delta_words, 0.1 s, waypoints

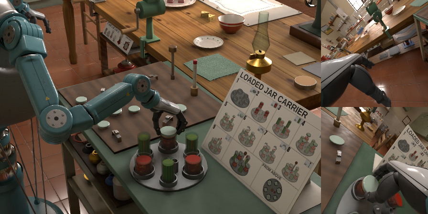R 14 951 1415, -1 100 0, 97 1 22, 49, tips 15 16 124, 22 81 125, 4 80 125. L -548 899 2104, 0 100 0, -55 0 -83, 96, tips 15 12 123, 21 -106 124, 4 -106 125. Base. Camera 1036, -1 52 85, 100 1 0

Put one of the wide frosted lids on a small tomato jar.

R down 2 ccw 1 open 1t500498500i500501500m500501500 L left 1 tipaway 0 B500499500
